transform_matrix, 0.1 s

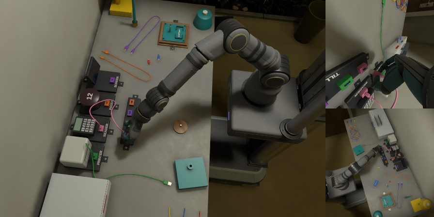R 594 261 71, 70 -12 -70, -2 98 -19, 5, tips 16 26 90, 15 50 92, 5 38 52. Base. Camera 438 621 1047, 2 -44 -90, -99 -12 4
matrix: -0.712 -0.022 0.702 0.594 -0.147 0.982 -0.119 0.261 -0.687 -0.188 -0.702 0.071; gripper: 0.005; thumb: 0.016 0.026 0.090; index: 0.015 0.050 0.092; middle: 0.005 0.038 0.052
base: 0.000 0.000 0.000

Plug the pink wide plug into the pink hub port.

matrix: -0.716 -0.027 0.697 0.595 -0.154 0.981 -0.120 0.261 -0.681 -0.193 -0.707 0.069; gripper: 0.000; thumb: 0.016 0.035 0.086; index: 0.017 0.041 0.086; middle: 0.005 0.038 0.053
